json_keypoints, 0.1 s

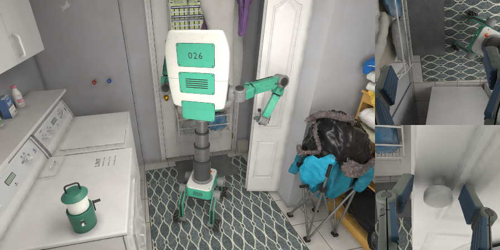R 332 -451 4, 91 17 -38, 18 -98 -1, 58. L 461 61 336, 13 -17 -98, -79 -61 0, 98. Base. Camera -1676 -436 998, 83 28 -48, 30 -95 -4
{"right": {"points": [223.4, -472.0, 49.8, 325.4, -412.9, 4.9, 339.5, -489.7, 3.8]}, "left": {"points": [445.6, 81.5, 453.3, 413.8, 25.2, 336.2, 508.0, 97.1, 336.0]}, "base": [0.0, 0.0, 0.000]}

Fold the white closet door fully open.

{"right": {"points": [201.1, -486.6, 50.2, 302.9, -426.3, 5.1, 317.6, -506.1, 4.5]}, "left": {"points": [445.5, 81.3, 453.4, 413.8, 25.1, 336.3, 507.6, 96.7, 336.1]}, "base": [-0.1, -0.4, -0.001]}
